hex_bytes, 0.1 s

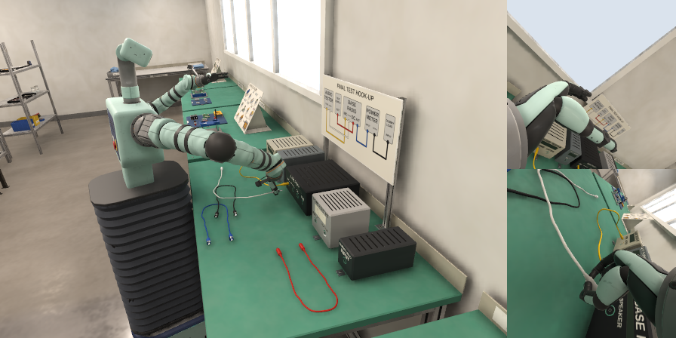R 43 663 1194, 22 97 5, -23 0 97, 2, tips 15 28 90, 15 48 92, 5 38 53. L -195 242 1668, 44 -17 -88, -89 -3 -45, 81, tips 13 10 103, 18 -89 104, 3 -89 105. Base. Camera 1553, -3 42 91, 100 7 0

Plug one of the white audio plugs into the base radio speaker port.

7837FA826800800800FF98018167E98007F37F38008008007FE7F97FF800800800000800800800800800800800800800800800800
